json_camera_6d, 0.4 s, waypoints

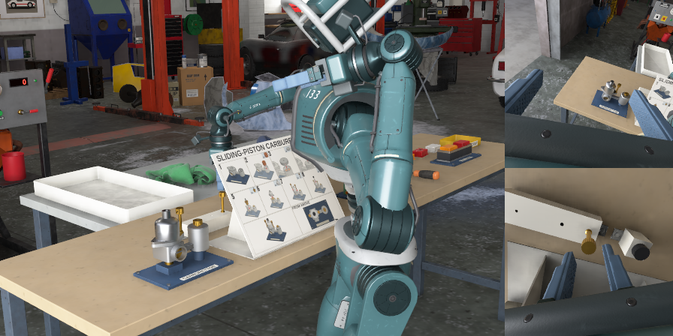R -90 49 2025, 3 97 24, 22 -24 95, 35. L 77 -157 1243, -85 20 49, 46 -16 87, 110. Base. Camera 659, -2 -97 -24
{"right": {"position": [-0.090, 0.049, 2.025], "rotation": [-0.975, -0.026, 0.219, 0.219, -0.241, 0.946], "gripper": 0.035}, "left": {"position": [0.077, -0.157, 1.243], "rotation": [-0.251, -0.967, -0.044, 0.461, -0.159, 0.873], "gripper": 0.110}, "base": [0.000, 0.000, 0.000]}

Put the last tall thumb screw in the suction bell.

{"right": {"position": [-0.093, 0.071, 2.032], "rotation": [-0.975, -0.025, 0.219, 0.219, -0.240, 0.946], "gripper": 0.035}, "left": {"position": [0.077, -0.157, 1.243], "rotation": [-0.251, -0.967, -0.044, 0.461, -0.159, 0.873], "gripper": 0.110}, "base": [0.000, 0.000, 0.000]}
